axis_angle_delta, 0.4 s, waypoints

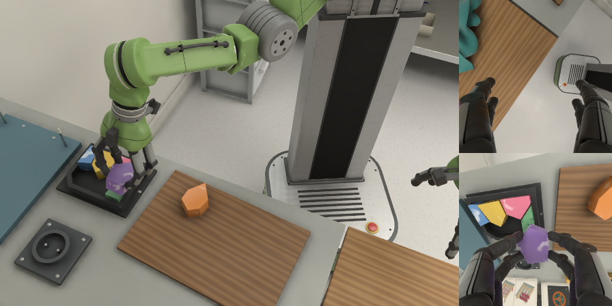R 367 -606 102, 16 -22 -96, 56 82 -9, 37, tips 19 -26 146, 18 27 146, -18 27 147, -18 -27 147. L 513 -16 126, 1 -16 -99, -99 -10 1, 126, tips 18 74 147, 18 -74 147, -18 -74 147, -18 74 147. Base. Camera 919 -422 852, -62 3 -79, 6 100 0

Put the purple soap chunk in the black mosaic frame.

right position: -2.5 -5.6 -2.1; rotation: 0.80 0.60 0.01 15.0; gripper: 2.2; thumb: -0.1 1.2 -0.3; index: 0.0 -1.8 -0.5; middle: 0.0 -2.0 -0.6; ring: 0.0 2.0 -0.6
left position: 0.0 -0.1 0.0
base: 0.0 0.0 0.0
